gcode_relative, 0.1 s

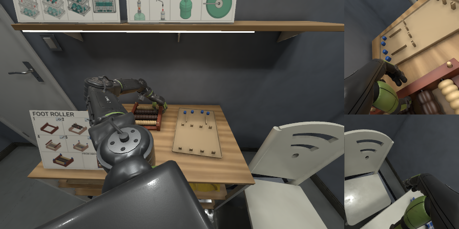R 454 -187 381, 0 0 -100, 100 0 0, 96, tips 15 -12 123, 21 106 124, 4 106 125, -13 107 122, -28 104 102. L 274 665 69, 0 0 -100, -89 46 0, 29, tips 15 -24 124, 24 -69 126, 7 -69 125, -10 -41 63, -22 -39 57. Base. Head 62 42. Camera 60 76 600, 35 65 -67, 88 -47 0

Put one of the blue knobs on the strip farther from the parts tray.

T2 G91 G1 X5.8 Y-1.1 Z14.5 A0.0 B0.0 C2.3 S31.5
T2 M100 (thumb) 0.1 1.3 0.0
T2 M100 (index) 0.0 -1.3 0.0
T2 M100 (middle) 0.0 -0.9 0.0
